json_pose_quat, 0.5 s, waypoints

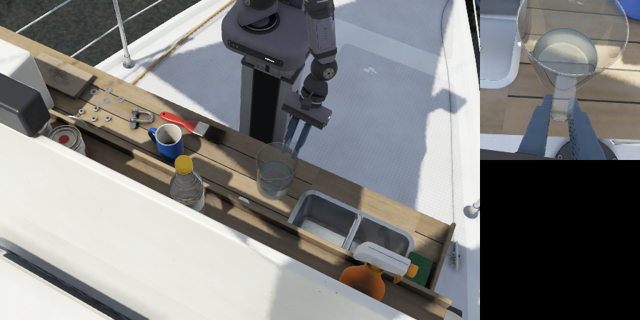R 349 258 941, 48 -4 -88, -9 -100 0, 22. Camera 1170 493 2225, -48 -23 -85, -47 88 2
{"arm": {"position": [0.349, 0.258, 0.941], "rotation": [0.011, 0.968, -0.042, 0.248], "gripper": 0.022}}

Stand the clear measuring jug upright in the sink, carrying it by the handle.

{"arm": {"position": [0.350, 0.259, 0.975], "rotation": [0.010, 0.968, -0.040, 0.248], "gripper": 0.000}}
